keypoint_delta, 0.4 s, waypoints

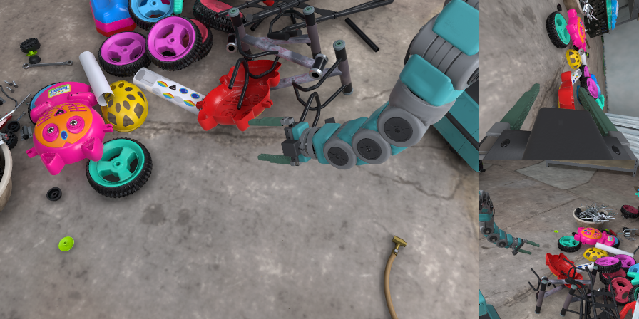R 7 798 537, -75 51 42, -22 -79 57, 80. Camera 963, -4 85 52, 100 5 0

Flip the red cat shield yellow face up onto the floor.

R507512525508482562507457513
